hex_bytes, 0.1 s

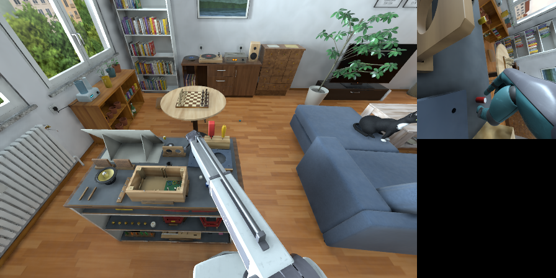R -99 835 842, 38 89 27, -59 1 81, 13, tips 15 25 122, 15 69 123, 6 36 87, -9 31 78, -19 32 71. Base. Camera 879, 0 69 73, 100 0 0

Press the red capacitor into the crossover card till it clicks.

8057F780C800800800F3080080D8008007F0800800800800800800800800800800800800800
